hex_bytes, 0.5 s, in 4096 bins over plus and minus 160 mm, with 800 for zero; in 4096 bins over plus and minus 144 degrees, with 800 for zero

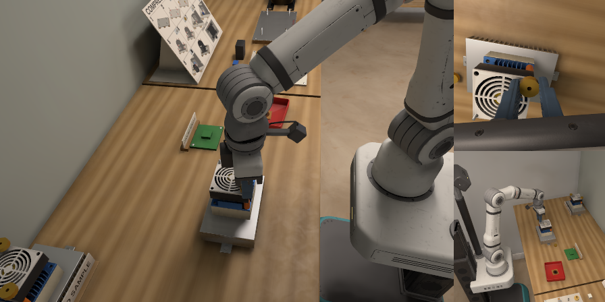R 10 504 397, 0 100 0, 6 0 -100, 23. Camera 650, -4 71 70, 100 6 0

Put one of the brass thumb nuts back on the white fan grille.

7FE801821807801ABADC7
